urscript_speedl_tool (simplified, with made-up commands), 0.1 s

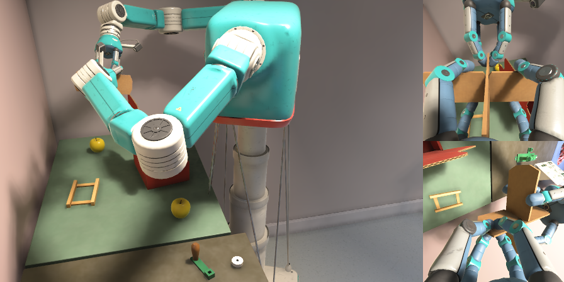R -317 341 1083, -1 74 -67, -58 -56 -60, 1, tips 0 -7 122, 7 0 122, 0 8 122, -7 0 123. L -303 345 1028, -12 36 92, 74 -58 33, 77, tips 0 46 123, 44 0 123, 0 -45 123, -45 0 123. Base. Camera 733, 0 46 89, 100 0 0

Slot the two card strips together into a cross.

right: speedl(in_tool([0.000, 0.000, 0.000, 0.00, 0.00, 0.00]), a=5)
right: rq_move(255)
right: set_thumb([0.000, 0.000, 0.000])
right: set_index([0.000, 0.000, 0.000])
right: set_middle([0.000, 0.000, 0.000])
right: set_ring([0.000, 0.000, 0.000])
left: speedl(in_tool([-0.004, -0.009, 0.002, 0.00, 0.00, 0.00]), a=5)
left: rq_move(129)
left: set_thumb([0.000, 0.000, 0.000])
left: set_index([0.000, 0.000, 0.000])
left: set_middle([0.000, 0.000, 0.000])
left: set_ring([0.000, 0.000, 0.000])
set_base([0.000, 0.000, 0.00])
